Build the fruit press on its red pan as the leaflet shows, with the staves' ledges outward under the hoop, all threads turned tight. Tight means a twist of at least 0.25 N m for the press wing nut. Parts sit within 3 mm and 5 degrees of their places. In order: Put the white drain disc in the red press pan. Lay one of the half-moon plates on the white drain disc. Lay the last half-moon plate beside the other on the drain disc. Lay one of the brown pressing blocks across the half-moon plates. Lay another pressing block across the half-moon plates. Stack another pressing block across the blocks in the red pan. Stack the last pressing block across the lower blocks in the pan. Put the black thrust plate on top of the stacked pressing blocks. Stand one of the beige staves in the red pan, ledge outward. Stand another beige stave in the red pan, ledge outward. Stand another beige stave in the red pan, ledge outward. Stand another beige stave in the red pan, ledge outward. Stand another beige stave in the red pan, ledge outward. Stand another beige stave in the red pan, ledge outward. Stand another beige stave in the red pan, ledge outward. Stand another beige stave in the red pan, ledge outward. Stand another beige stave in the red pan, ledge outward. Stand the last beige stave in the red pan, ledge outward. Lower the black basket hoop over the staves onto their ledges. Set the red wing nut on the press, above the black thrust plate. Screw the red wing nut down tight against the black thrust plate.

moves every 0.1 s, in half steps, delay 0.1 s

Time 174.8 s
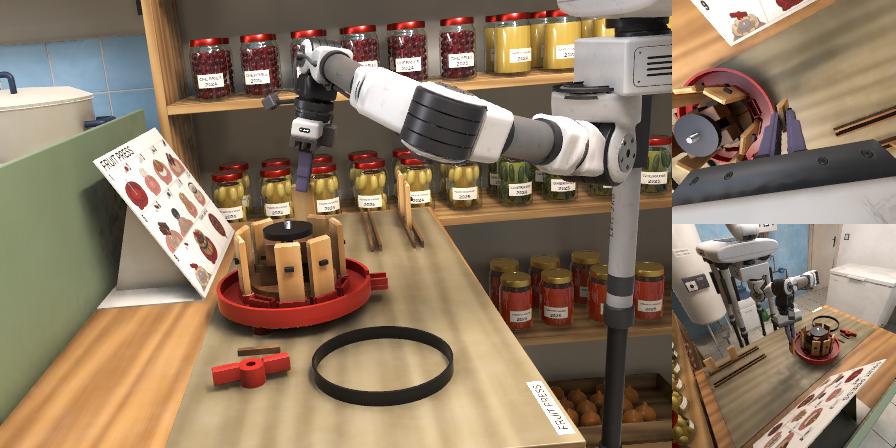C515 R478568539476597501509501600009e535531458

R480512426502480504500
R488512448
R494508472
R499504490
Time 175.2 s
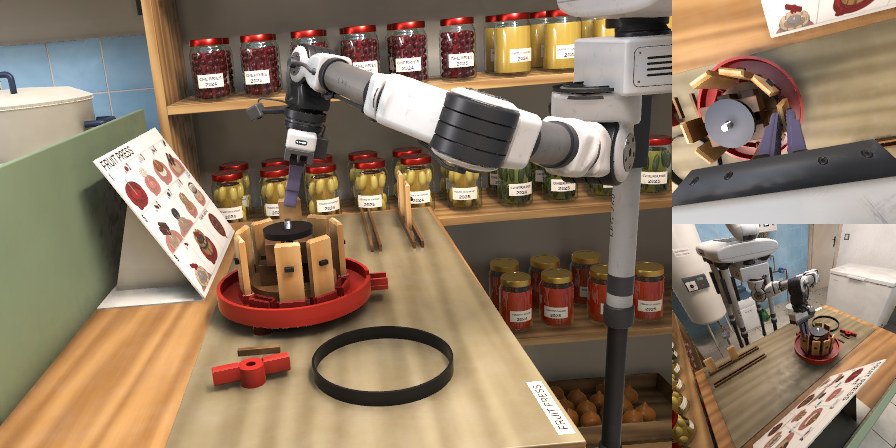C515 R474570525474596500497500600009e540533452

hold
hold
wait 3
R499512502
R499526502
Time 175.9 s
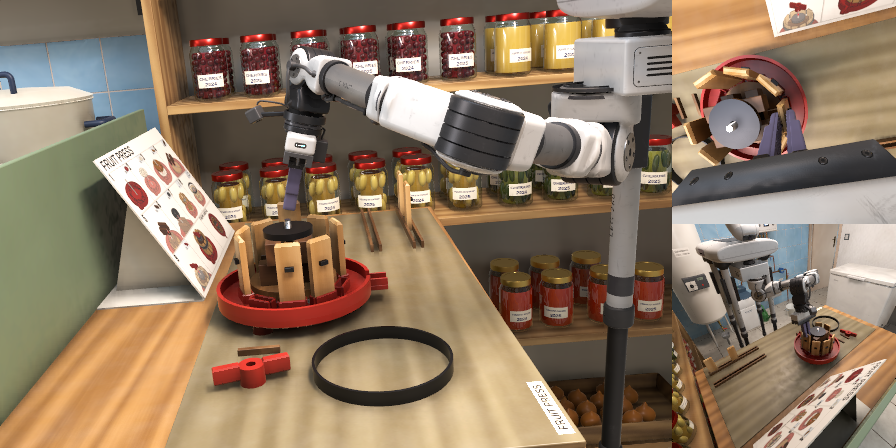C515 R474570524474596499497500600009e540533452

R499532502
R500530500499500502500
R500518500
R500506500500500500500
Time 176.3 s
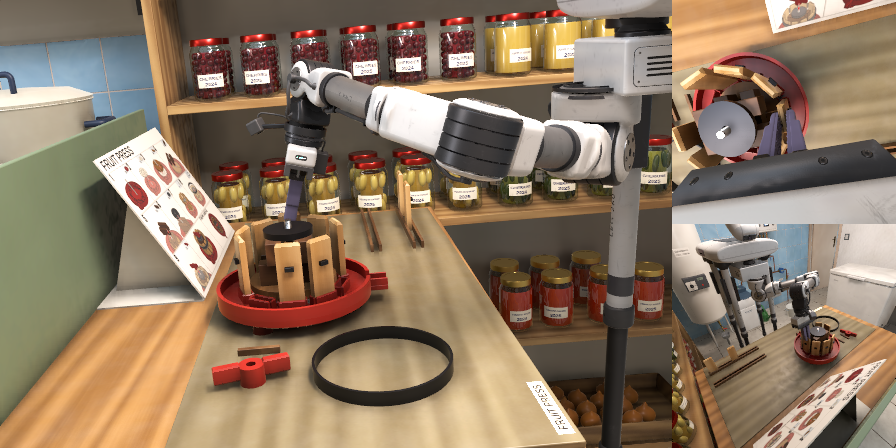C515 R474577524473596499497500600009e540536451

hold
hold
R500502500500500500510
R500502500500500500505
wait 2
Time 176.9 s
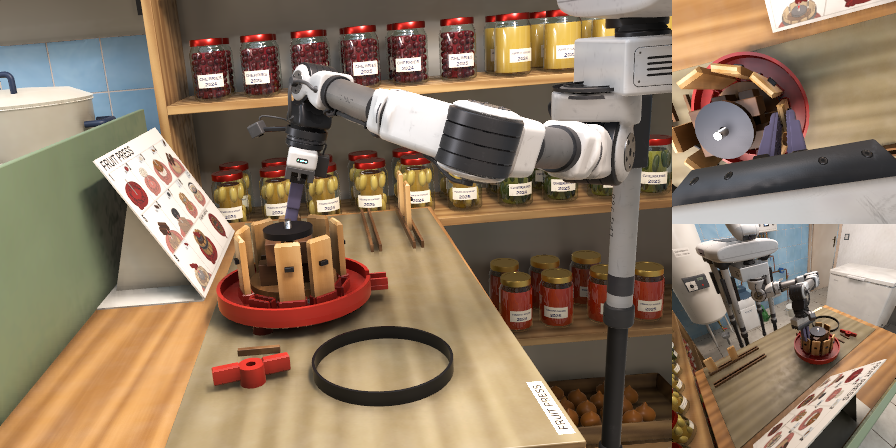C515 R474577524473596499497500600009e540536451

hold
hold
R500500500
hold
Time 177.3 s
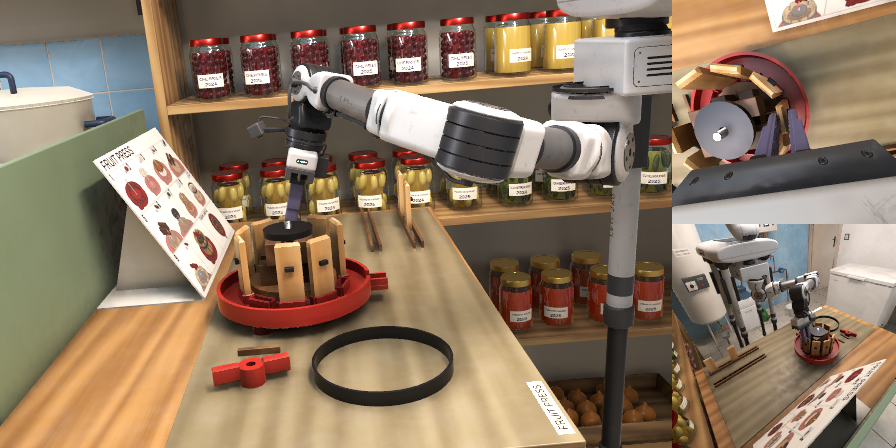C515 R474577524473596499497500600014e540536451

hold
hold
R502472501
R504446505498504499514
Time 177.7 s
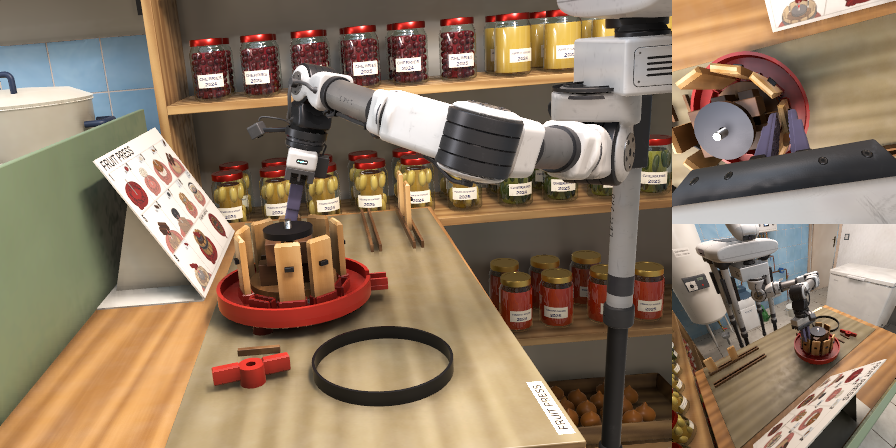C515 R474577524473596499497500600014e540535451

R514446518494520499500
R525462535489538498500
R531478541486558496500e483494520
R531486541482570496500
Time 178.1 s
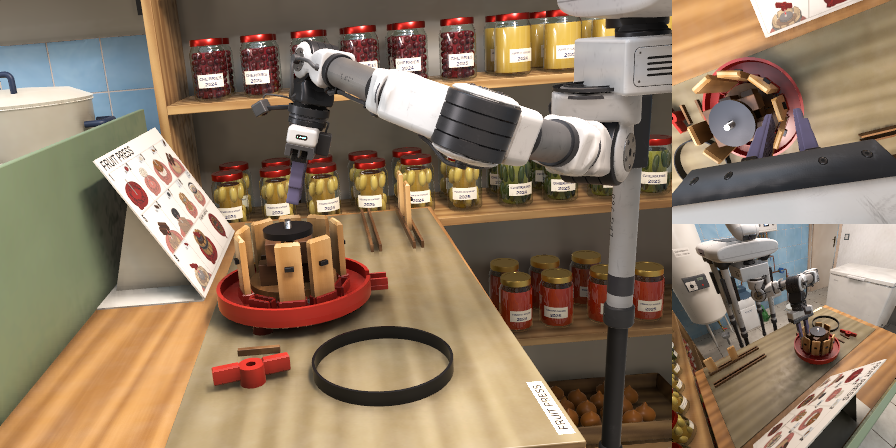C515 R478567529474597499516505599028e538530455

R531494541480576494500
R531494541483576494500
R531496541483578494500
R531498541483578494500
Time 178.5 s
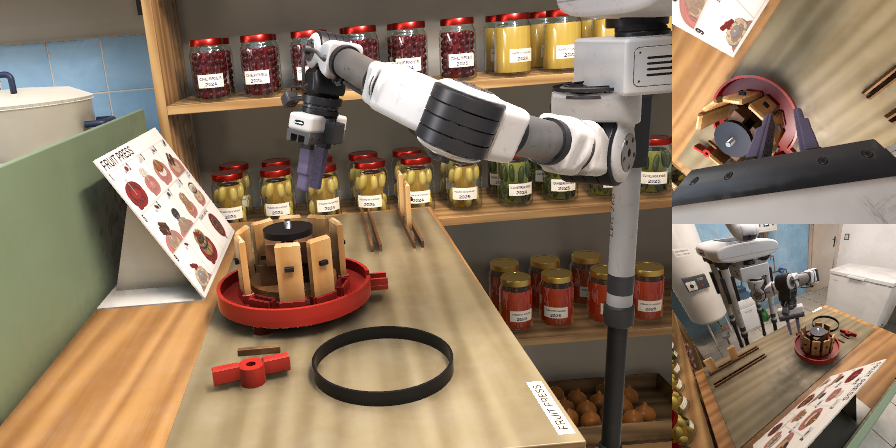C515 R484565538478597499565516574028e534530459

R531500541484578495500
R531502541484578495500e489484521
R532502539484578495500e492476524
R531502541487578494500e487488525
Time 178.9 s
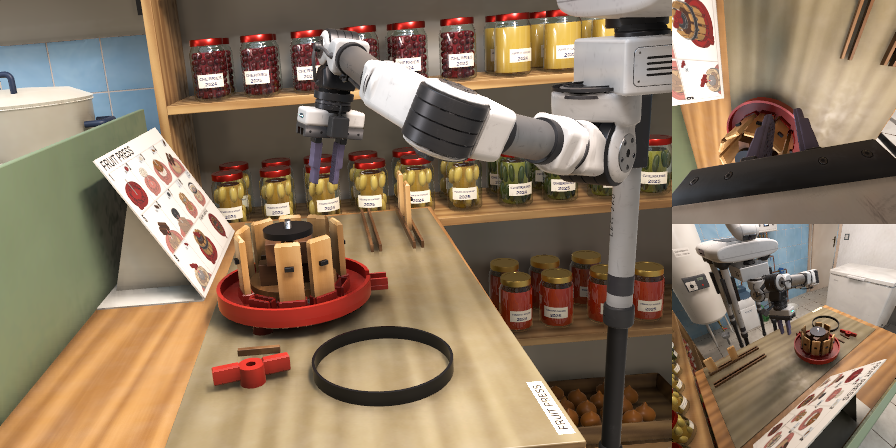C515 R491565546481598499595519525028e532527464

R531502541487578494500e479506527
R531504541487578494500
R531504541487578494500
R531504541489578495500e486490529
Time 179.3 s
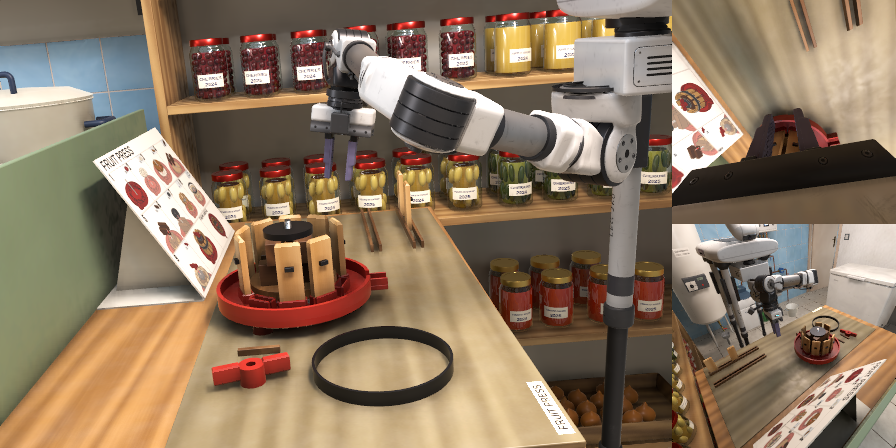C515 R498566555484599499593515467028e527529470

R532504539489578495500e492480528
R532504539489578495500e486492529
R531506541490578494500e479508534
R531508541492578495500
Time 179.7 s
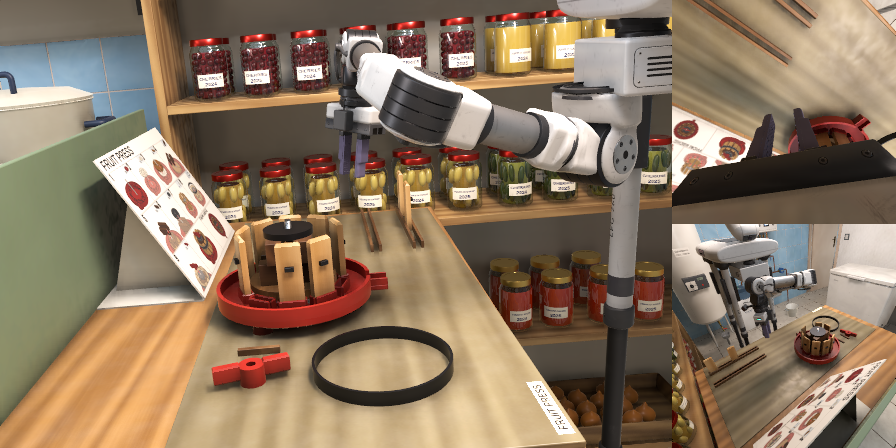C515 R504566564487599499561507421028e524527477

R531508541492578495500
R531506541492580495500e488492535
R531506541493580496500e491486532
R532506539494578494500e485504535
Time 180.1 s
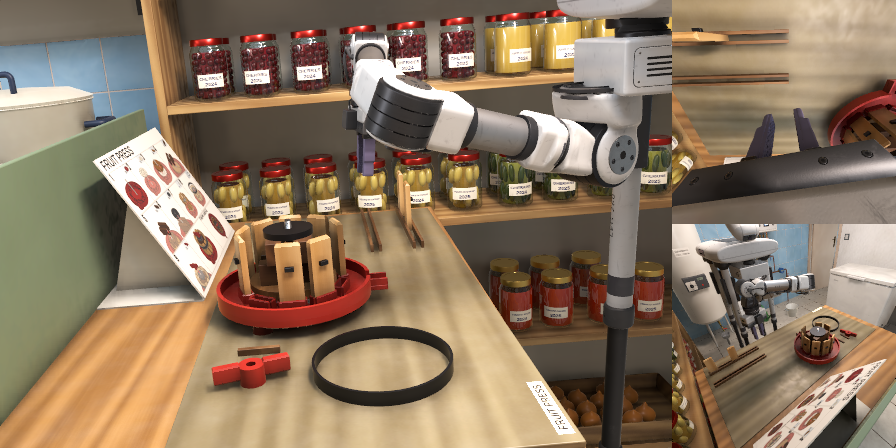C515 R511568572491600499508500400028e521527485

R531508541494578494500e480516539
R529510540496580495500e483512542
R531510541496580495500e492492535
R532510539496578495500e492494540
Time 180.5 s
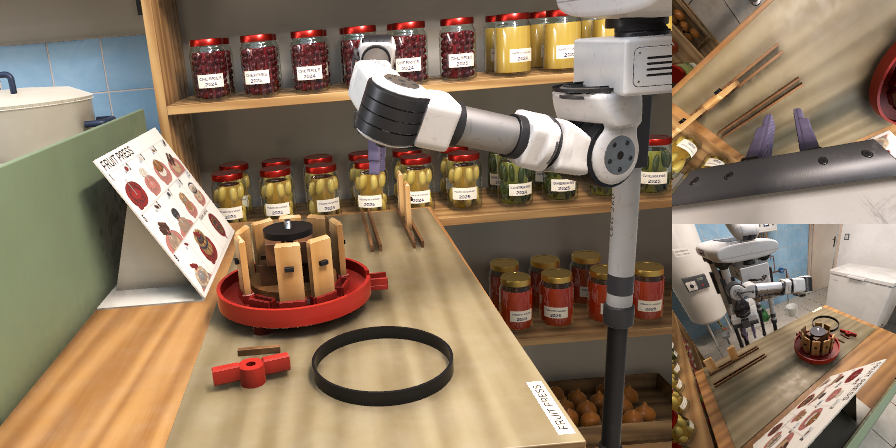C515 R518570581494600500452497412028e517528493

R531510541498578496500
R529512540498580496500
R529512540499580494500
R530512538499576494500
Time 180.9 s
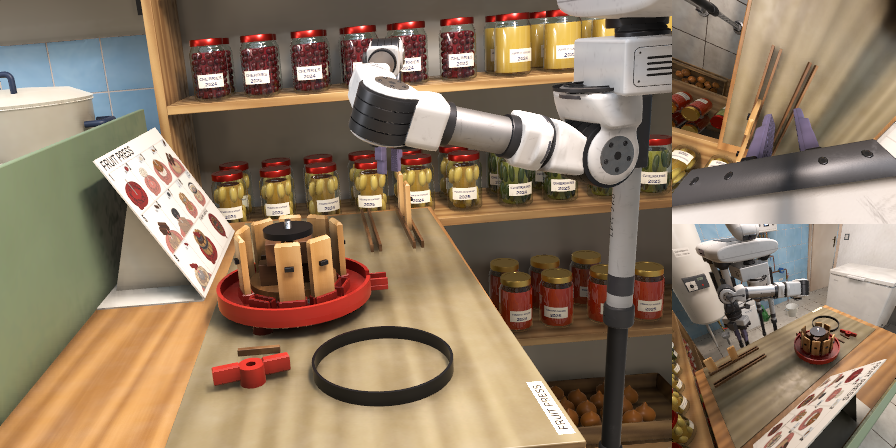C515 R524572589497600500412498453028e514532502

R529512537499566497500
R527516536501554498500
R525522535501532498500
R523524531
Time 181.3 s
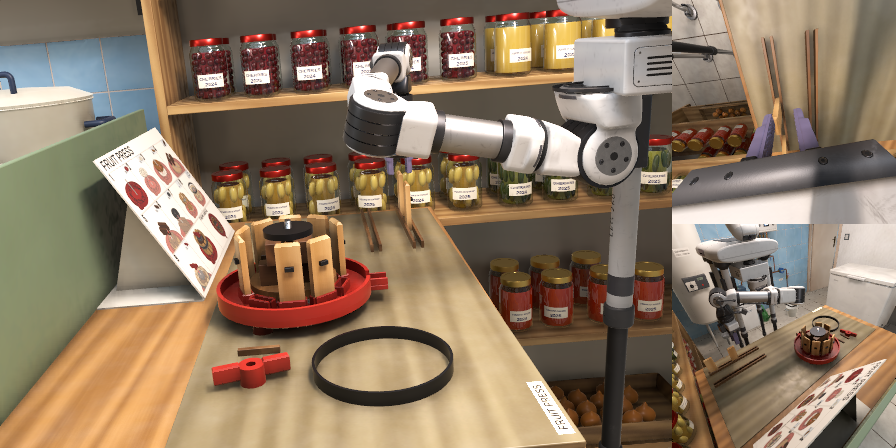C515 R530575597500600500400500496028e512536511

R514516518500502500500
R506506506
hold
hold
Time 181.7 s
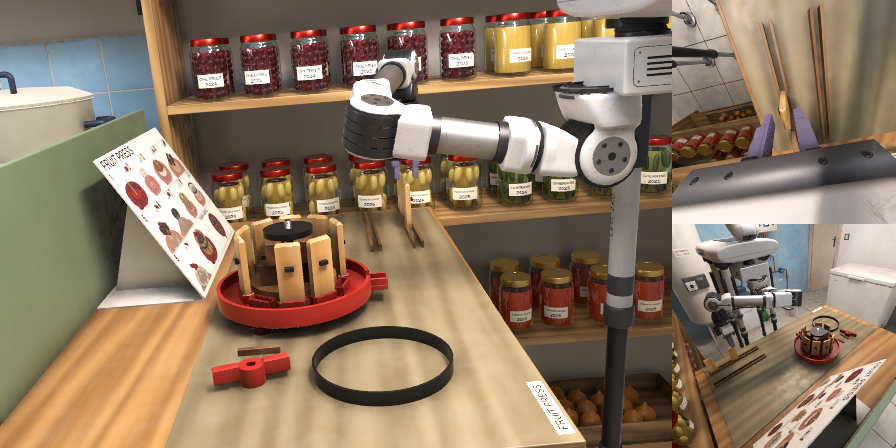C515 R533578600500600500400500498028e512537514

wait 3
R500514500
R500526500500498500500
R500532500
R500528500
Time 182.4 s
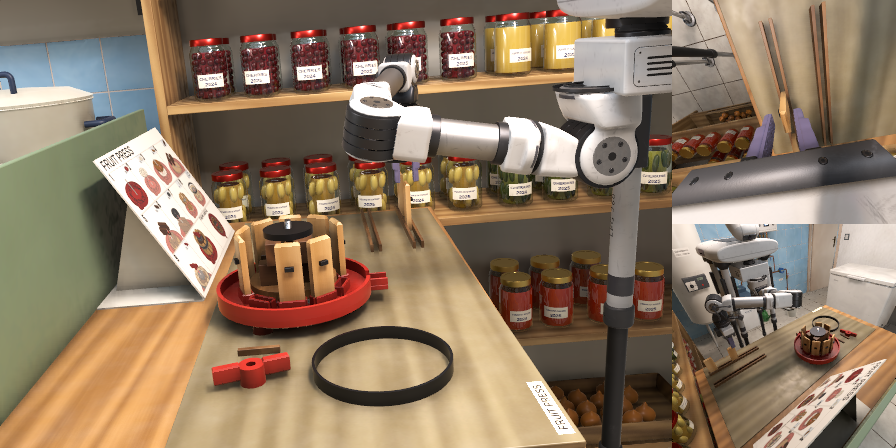C515 R533581600500600500400500497028e512539513

R500516500
hold
R500500500
R500500500500500500472
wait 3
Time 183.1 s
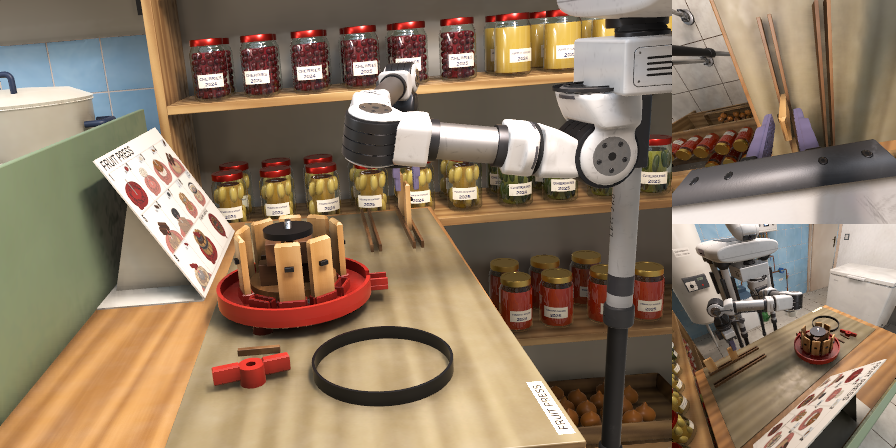C515 R533584600500600500400500497028e512540513

hold
hold
hold
hold
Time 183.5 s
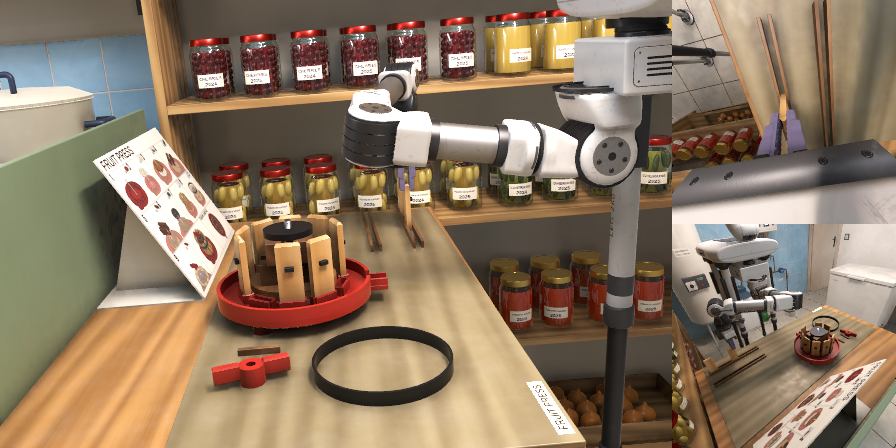C515 R533584600500600500400500497009e512540513

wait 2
R498474499
R496446495500498500500
R484432473500492500500
R468434449500480500500
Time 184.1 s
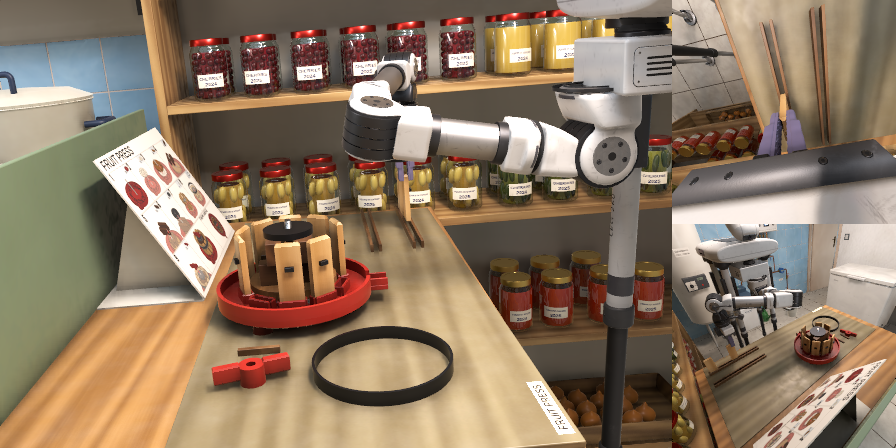C515 R532576598500600500400500495009e512536511

R458442436500458500500
R455452432500438500500
R453458428498426499500
R451460427498424499500
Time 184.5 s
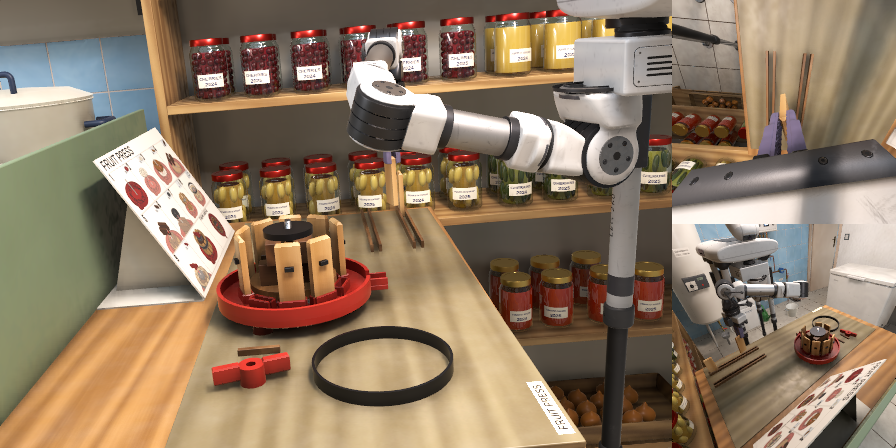C515 R522565584500600501410500456009e516530496

R450464426500424500500
R451466424499422502500
R449466423497422501500
R449468423498424499500e541466438
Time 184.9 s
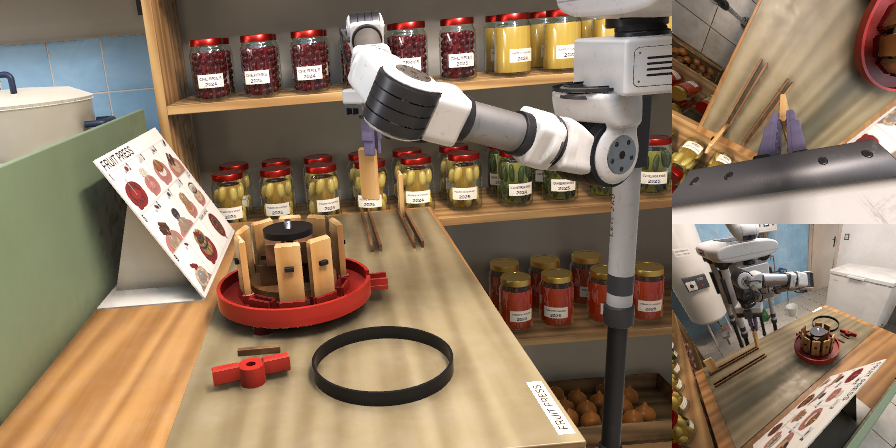C515 R511557568500600500448500415009e523524482

R449470423500424500500
R450470421500422500500
R449472423500422500500
R447474422500424500500
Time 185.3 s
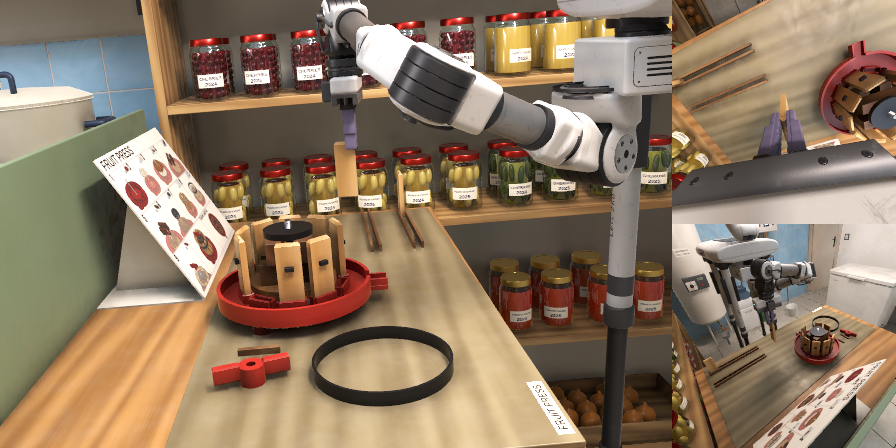C515 R501551552500600501502501400009e532518470

R447476422500424500500
R448476420499424502500
R448478420497424501500
R448480420498424499500
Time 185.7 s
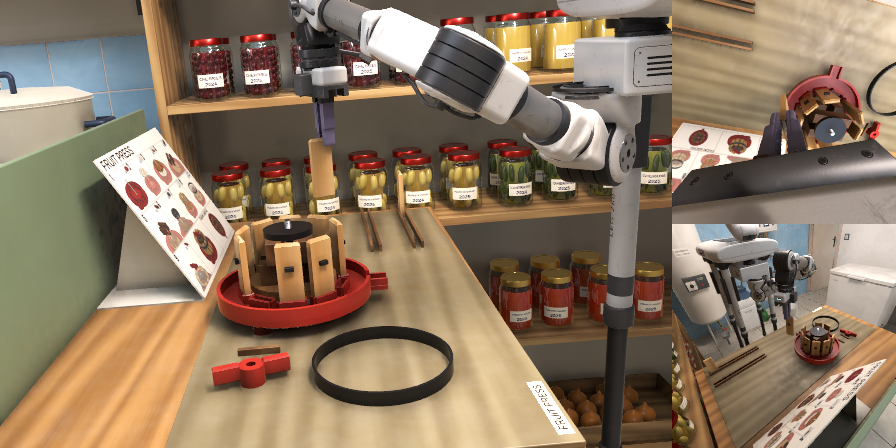C515 R490546535500600500555500416009e539513464

R446482421500422500500
R447484419499422502500
R447486419499424502500e523478493
R447488419500424500500e509496494
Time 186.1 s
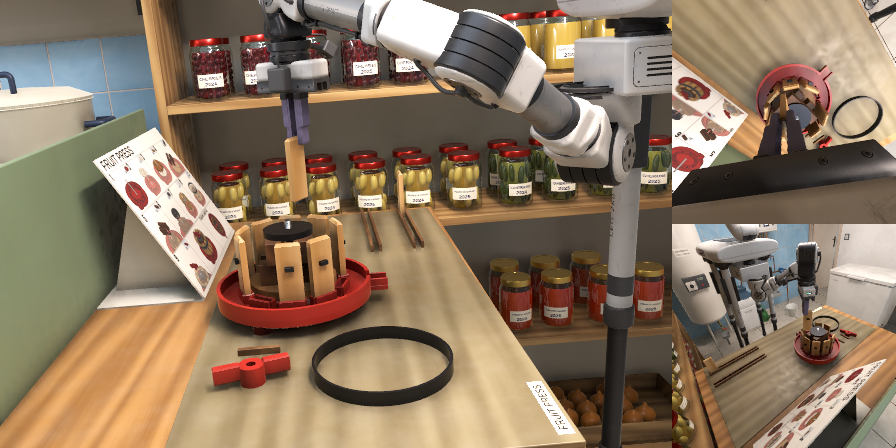C515 R478542518500600500591500459009e544509461

R447492419500424500500e496512495
R445498418500424500500e495510497
R445504418499424502500e496502502
R448512420499424502500
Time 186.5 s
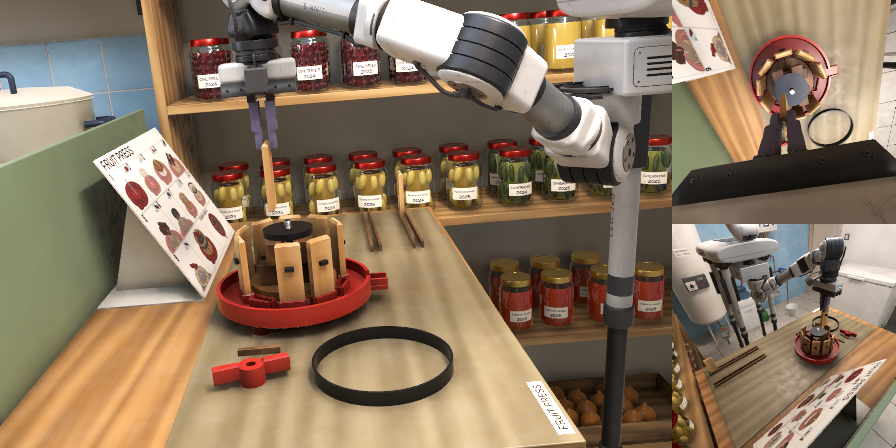C515 R467542500500600501599500514009e544511461

R451528424499424502500
R453542432500424500500
R467562451500424500500
R485578474500430500500
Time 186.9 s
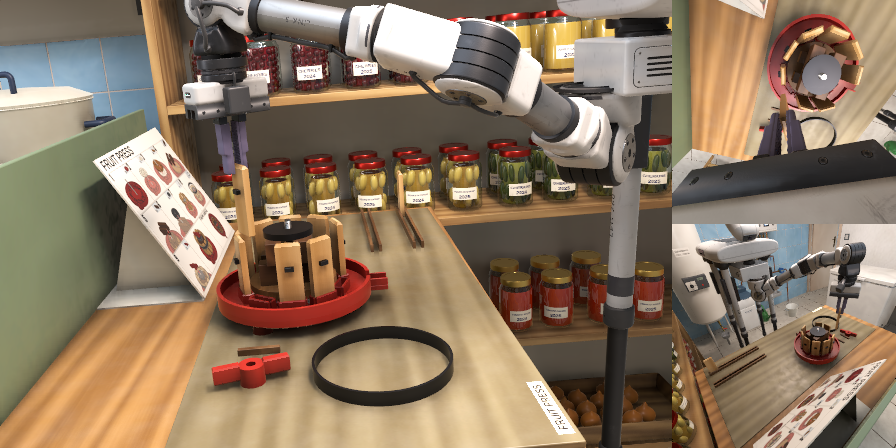C515 R458550486500600501576499565009e542514460

R501584498500448500500
R511582516500468500500
R517568522
R515548521500496500500
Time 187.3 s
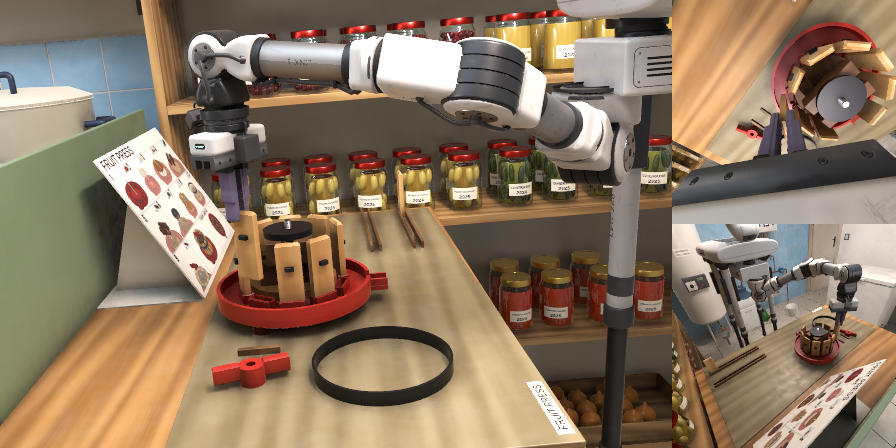C515 R459567488500600500556500583009e543519455

R510526514
hold
hold
hold
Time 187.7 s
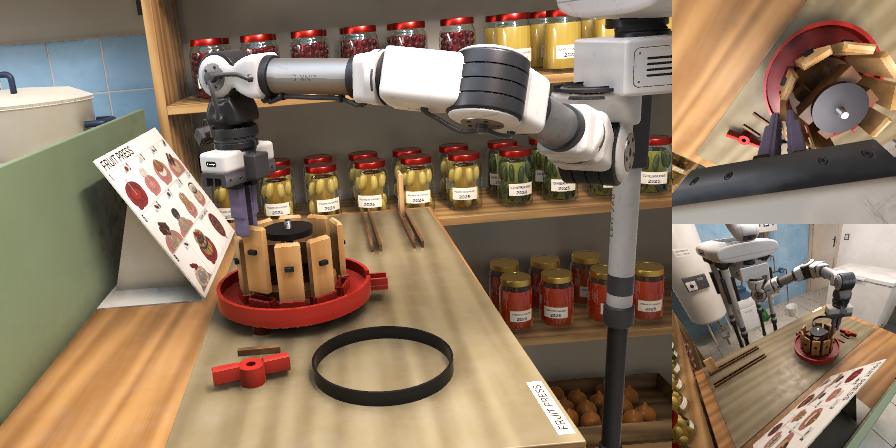C515 R461570490500600500556500583009e544520454

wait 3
R498510499499500497500
R498522499500500496500
R498530499
R500528500
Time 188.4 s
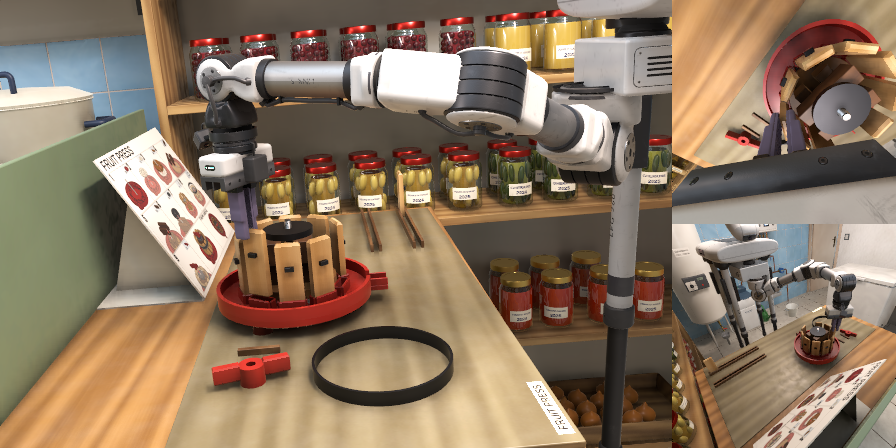C515 R460573490502600501556499583009e543522454

R502516501
R500506500
hold
hold
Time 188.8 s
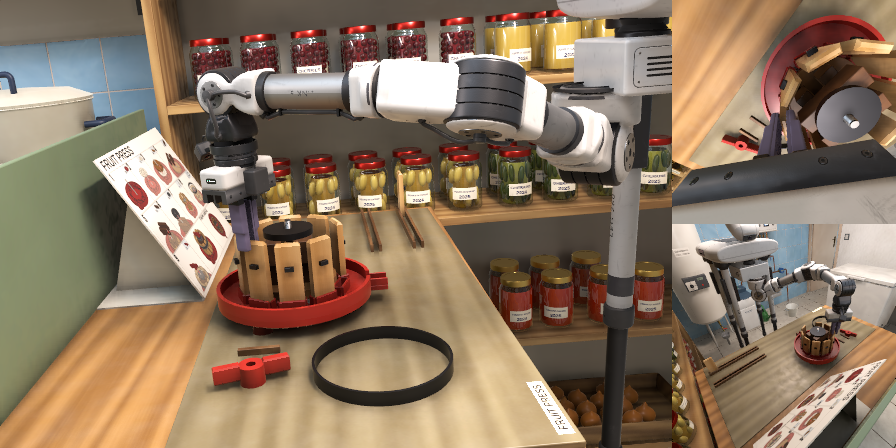C515 R460576490502600501556498583009e543523454

R500498500500500500510
R500498500500500500505
hold
hold
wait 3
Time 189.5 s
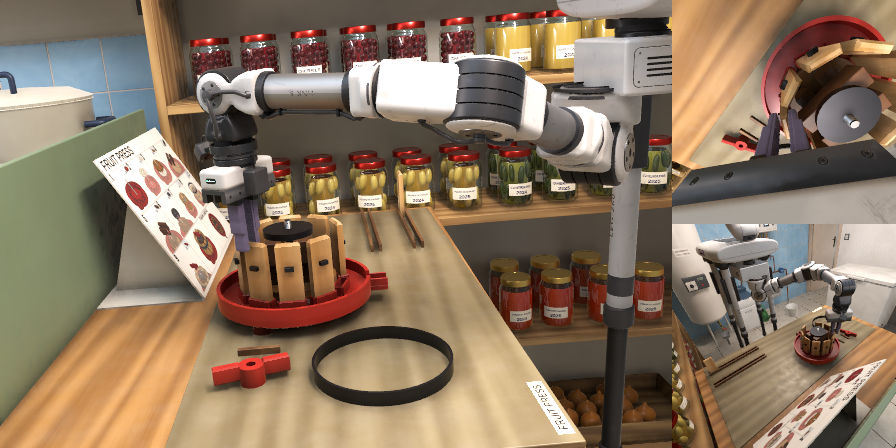C515 R460576490502600501556498583014e543523454

hold
hold
hold
hold
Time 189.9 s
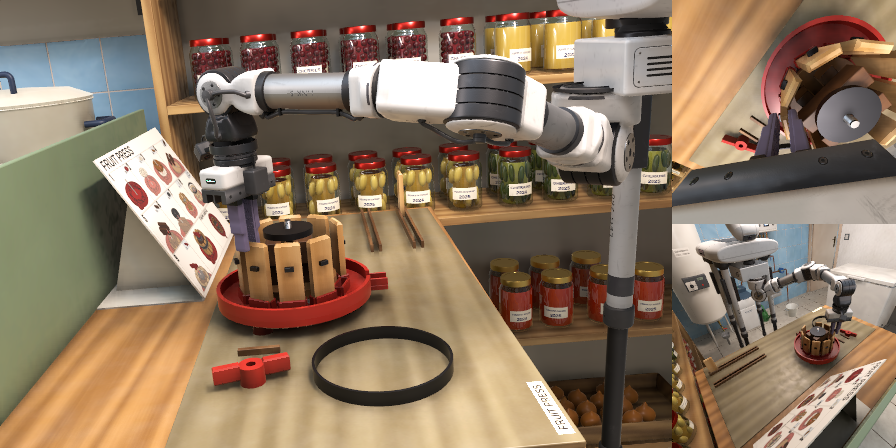C515 R460576490502600501556498583014e543523454

hold
hold
hold
hold
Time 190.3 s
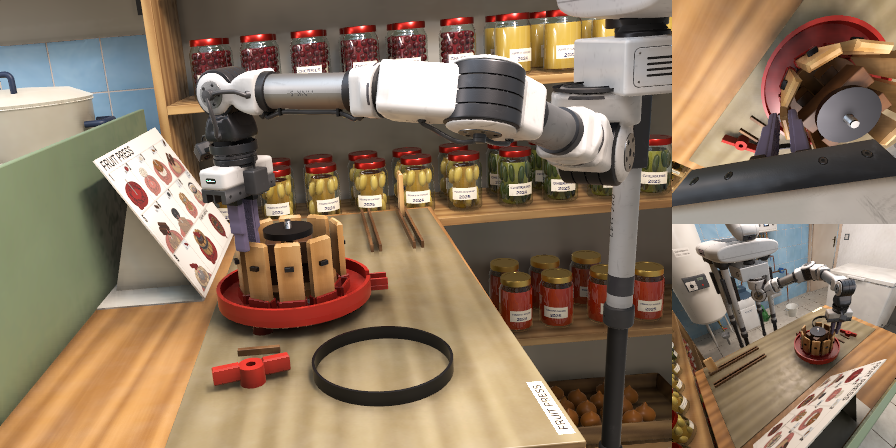C515 R460576490502600501556498583014e543523454

R502474504
R506450513500500500514
R522446544502504501500
R539460574503508499500e501494503
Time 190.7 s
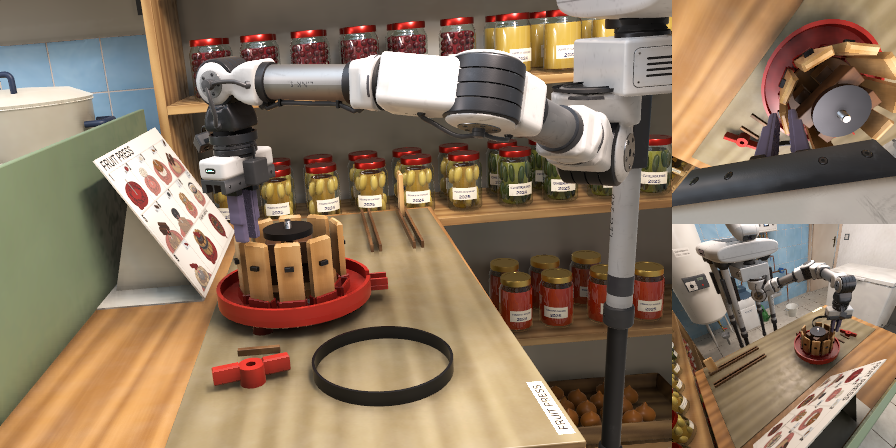C515 R461570492502600501556498583014e543519455

R547474594504514500500e494504501
R550486600504520500500
R551492603506522501500
R551496603507522500500
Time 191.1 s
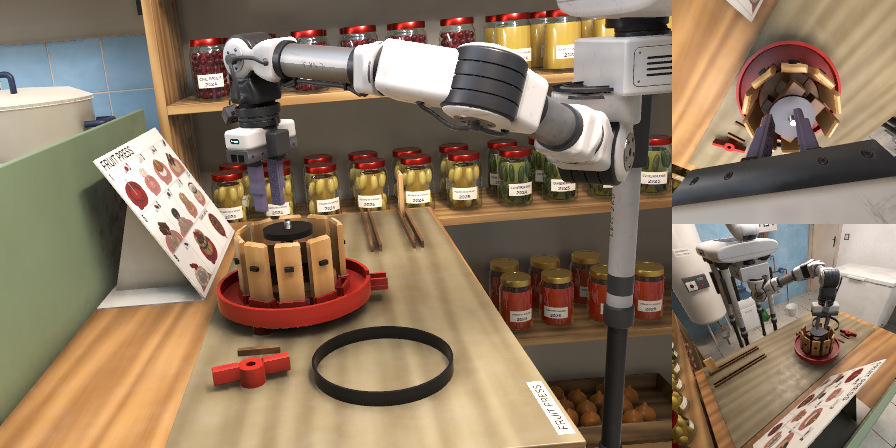C515 R471565511501600503566497575028e543519456

R552498601507522500500
R552502601506522501500e475516517
R551502603506522501500e466530521
R551504603506522501500e464524527
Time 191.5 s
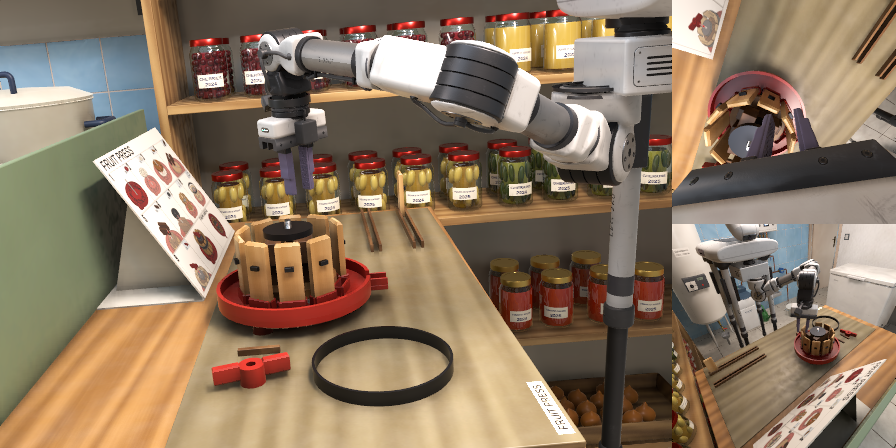C515 R482564533501600508577495564028e537521460

R551504603508522503500
R551506603508522503500
R550506600506520501500
R549508602506520501500
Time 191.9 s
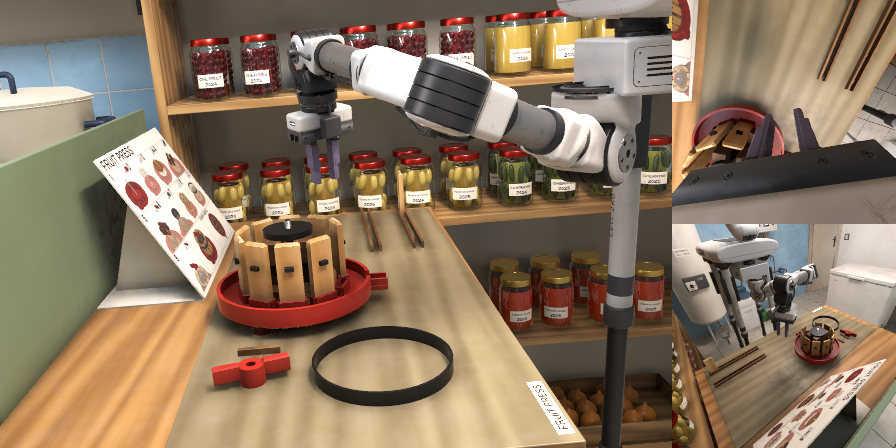C515 R493565555501599512586493550028e531522469

R551508603507522504500
R552508601507522504500
R552508601507522504500
R549510602507522504500
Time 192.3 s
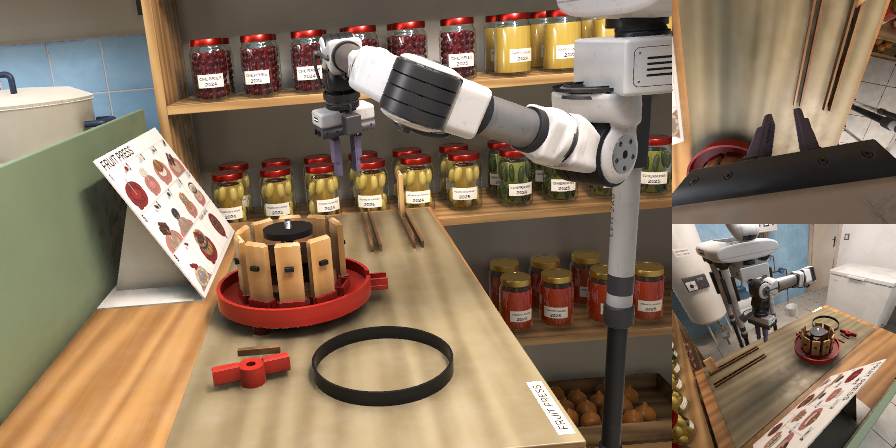C515 R504567576500599516593494536028e524522481

R549512602507522504500
R550512600507520504500
R550512600507520504500
R549512602507520504500
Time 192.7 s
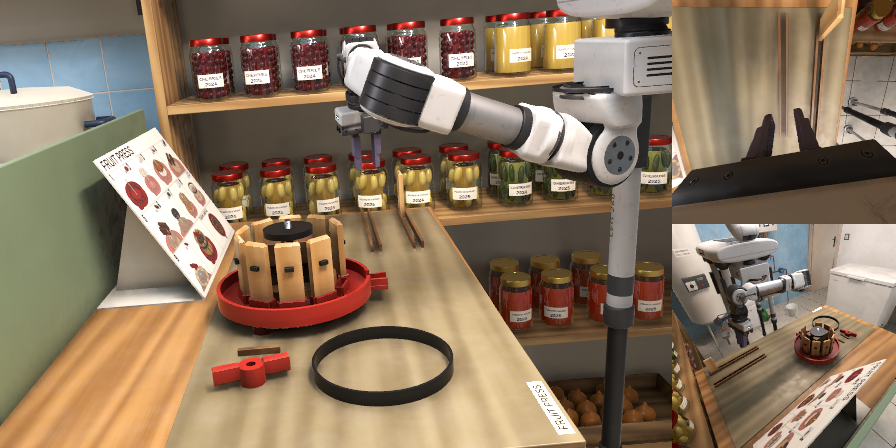C515 R515569598500598520598496521028e518522498

R549516602507522504500
R550516600507522507500
R548518596506516506500
R545520590505510503500
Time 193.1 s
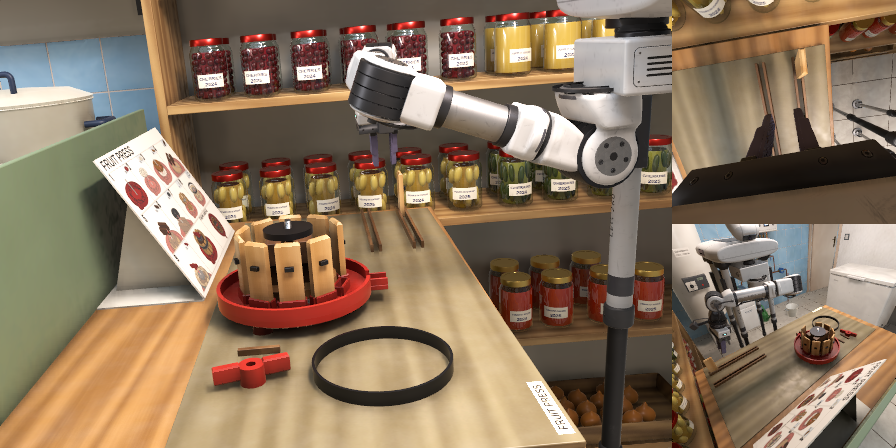C515 R525573619500597525600499505028e516522517

R535524572
R524522548502502501500
R511512524
R503504507
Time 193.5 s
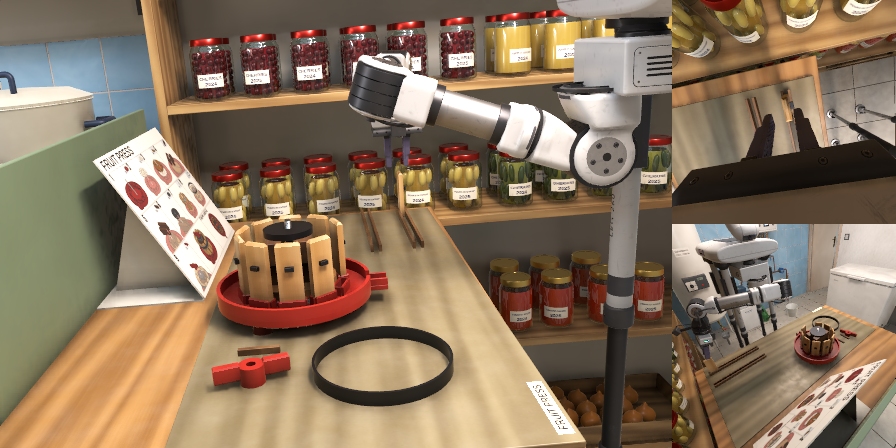C515 R532577633499597526600500502028e517524528

hold
hold
hold
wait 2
R500514500
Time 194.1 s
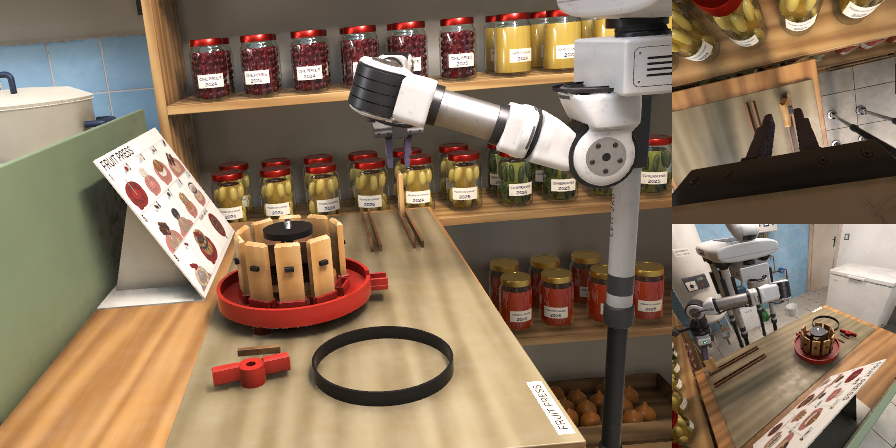C515 R532578633499596526600500502028e517524528

R500526500
R500532500
R500528500
R501518498
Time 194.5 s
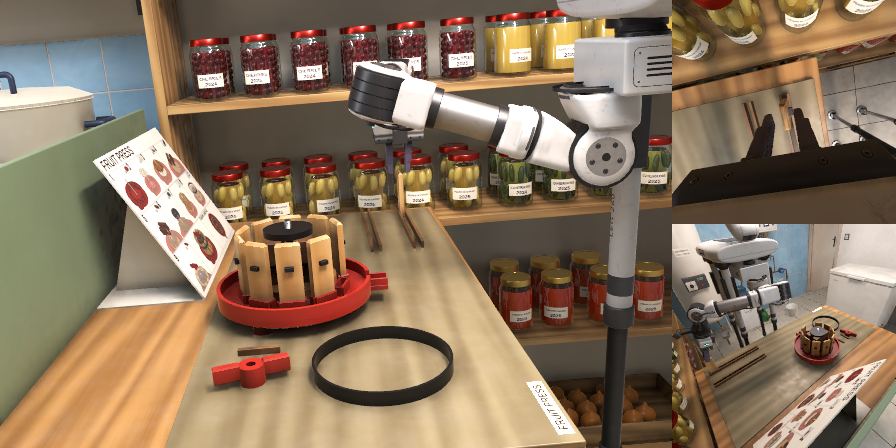C515 R532583633499597526600500502028e516526528

hold
R500500500
R500498500500500500472
hold
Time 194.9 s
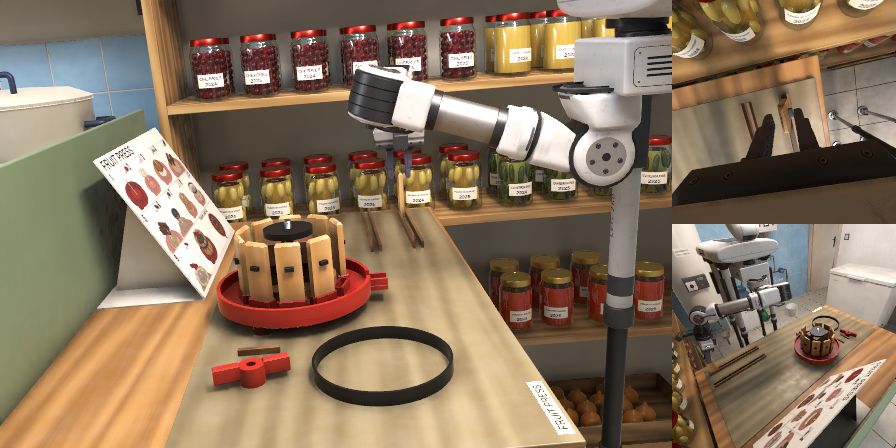C515 R532584633499597526600500502028e516527528

R500500500
hold
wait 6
R499502502
hold
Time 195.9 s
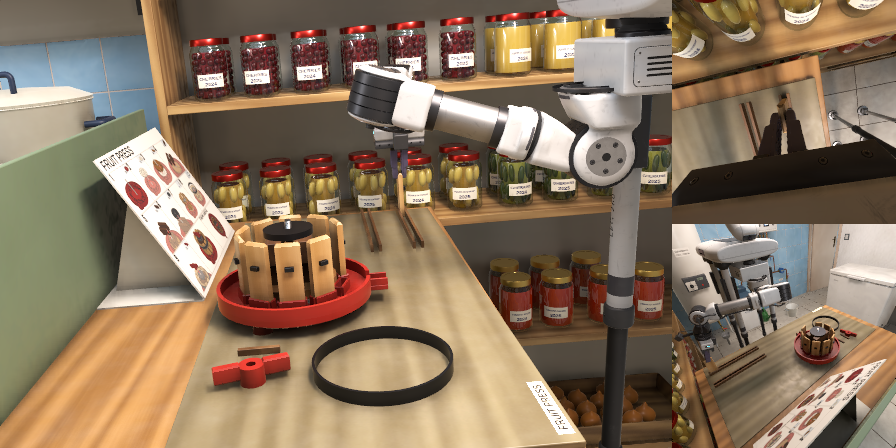C515 R532584633499597526600500502009e516527528

hold
R501476498
R499452490
R494448454500502500500
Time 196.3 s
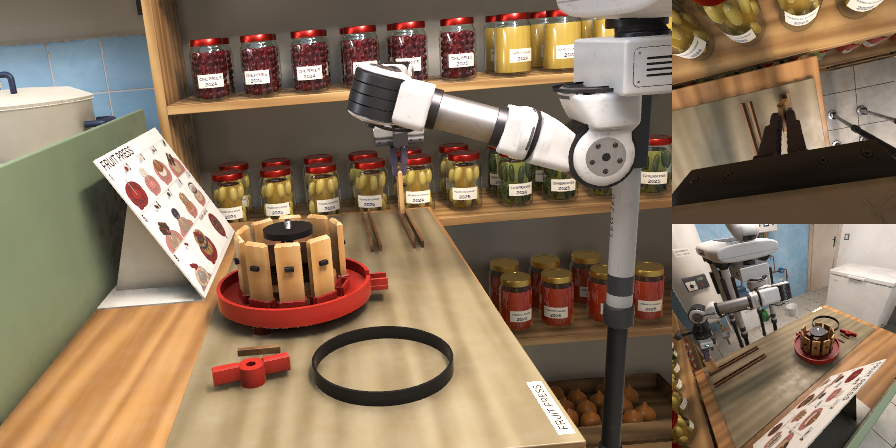C515 R532579632499597526600500502009e516524527

R490460418
R485472396500504500500e497500399
R485480392498506499500e500508394
R485486392498508499500e508510394
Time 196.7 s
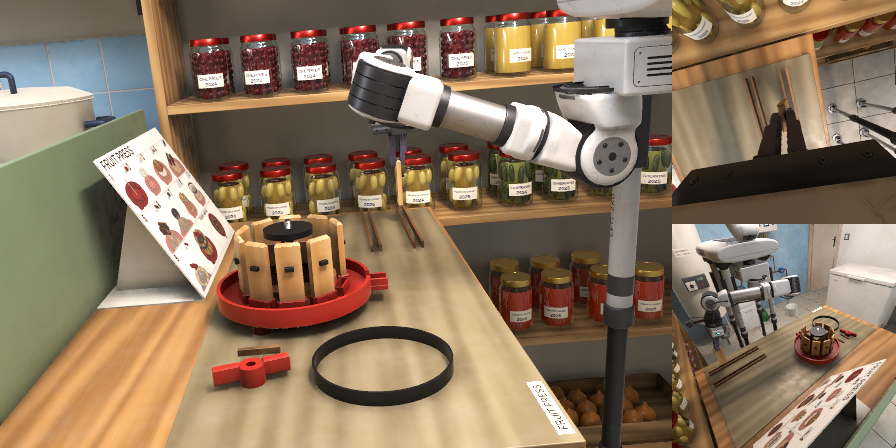C515 R529572613500596526600500499009e516523508

R485488392498508499500
R484490391498508499500
R482492390498508499500
R482492390500508500500
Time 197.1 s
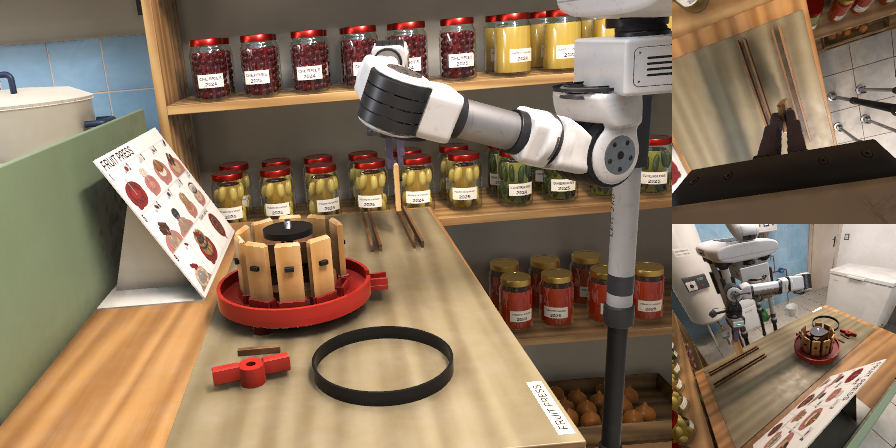C515 R526570590502597526600500493009e520526485

R482492390500508500500
R479492390498508499500
R478494392498508499500
R478494392498508499500
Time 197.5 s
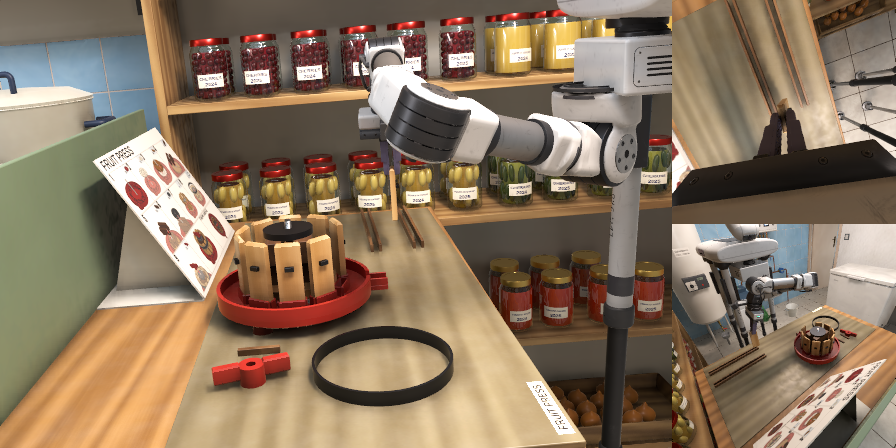C515 R522568567503597526599500488009e530533464

R479496390500508500500
R476496391500508500500
R475496392497508501500
R473496393497508501500
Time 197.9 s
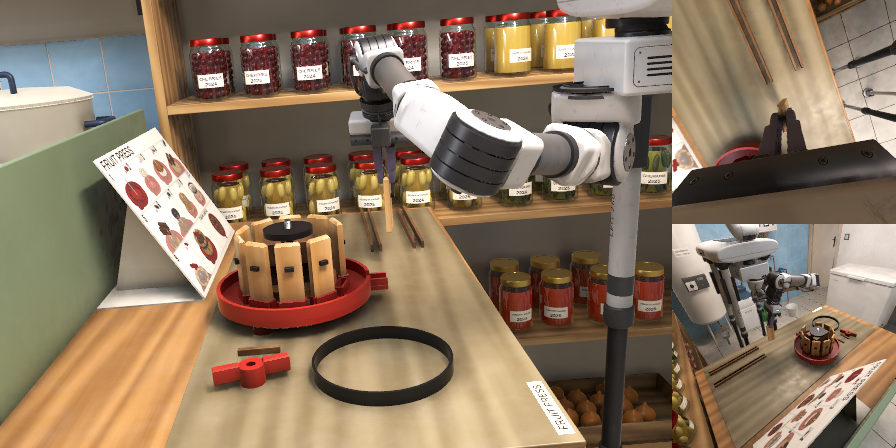C515 R517567544505597526598500482009e542541448

R471498392500508500500
R468498393500508500500e569506451
R467500394498508499500e570488456
R463500397498506499500e566474466
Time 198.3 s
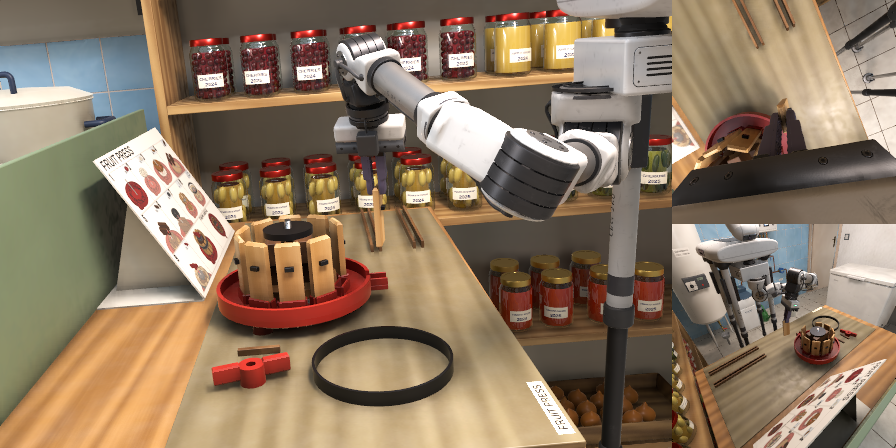C515 R511567521506597525597500476009e556543438

R458504401500506500500e558470475
R449506409500506500500e543468484
R443510422499504502500e515488495
R444512450499502502500e491504504
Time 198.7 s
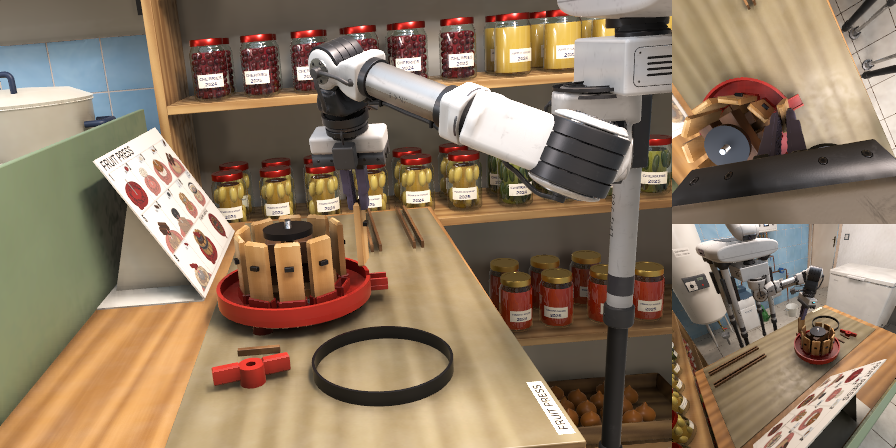C515 R500568502507596525596500473009e564539434

R453512477e480502509
R471508494e483500508
hold
hold
